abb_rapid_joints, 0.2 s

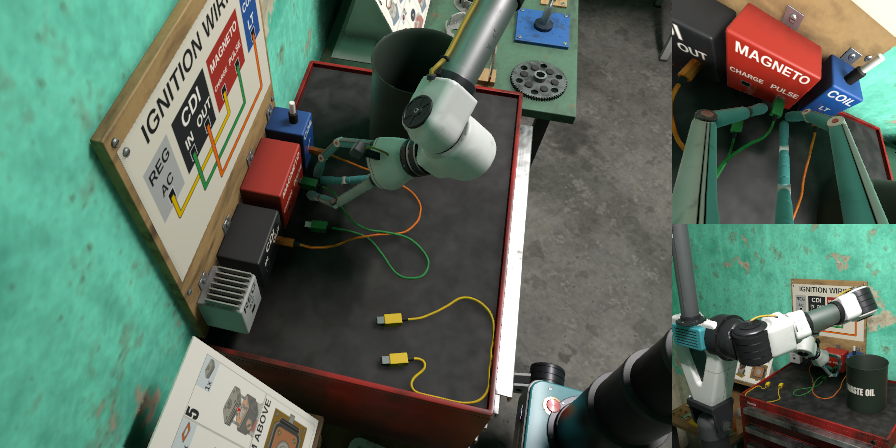R joints 101 26 -122 103 -143 66 16, 676 -103 62, 76 -10 -64, -11 -99 2, 22, tips 0 -35 199, 7 4 199, -7 4 200. Torso joints 487. Camera 457 484 857, 17 -53 -83, -96 -29 -1
MoveAbsJ [101.0,26.0,-122.2,103.4,-142.6,65.8,16.2], vmax, fine, tool0;
g_MoveTo 22.0;
Set_thumb [0.0,-35.2,199.3];
Set_index [7.1,4.4,199.0];
Set_middle [-7.4,4.5,199.8];
Set_torso [487.4];

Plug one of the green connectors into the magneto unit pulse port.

MoveAbsJ [97.9,21.9,-122.0,105.2,-148.8,76.6,26.4], vmax, fine, tool0;
g_MoveTo 22.4;
Set_thumb [0.0,-36.1,198.9];
Set_index [7.3,4.6,199.1];
Set_middle [-7.7,4.5,199.4];
